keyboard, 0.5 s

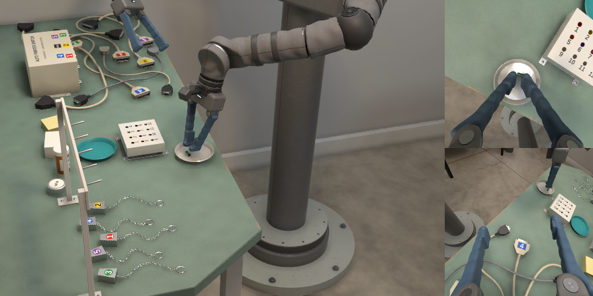R -181 980 1941, 51 62 -59, -46 -38 -80, 124. L -49 1091 1604, -25 95 -17, -63 -3 77, 10. Camera 1128, 2 57 82, 100 -3 0

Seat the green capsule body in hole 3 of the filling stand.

L> a5 r1 s10 i7 q47 l3
